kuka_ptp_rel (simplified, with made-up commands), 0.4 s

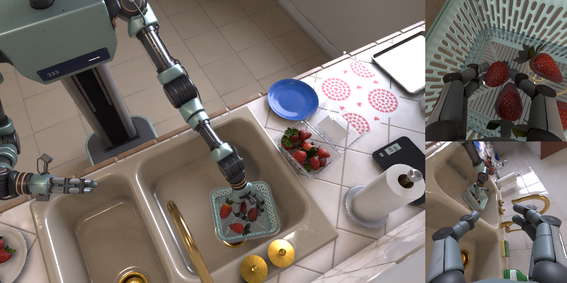R joints 14 19 117 81 -70 -19, 534 -96 347, 43 88 -19, 42 -1 91, 58, tips 0 -38 146, 12 37 147, -12 37 147. L joints 46 8 35 2 -43 84, 767 346 35, 61 11 -79, 3 -99 -12, 32, tips 0 30 145, 12 -19 146, -12 -18 147. Torso joints 682. Camera 957 64 1167, -41 23 -88, 47 88 1

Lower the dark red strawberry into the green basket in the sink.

R: GRIP(58.6)
L: PTP_REL {A1 0.24, A2 -0.06, A3 -0.45, A4 -0.10, A5 0.21, A6 0.04}
L: GRIP(16.1)
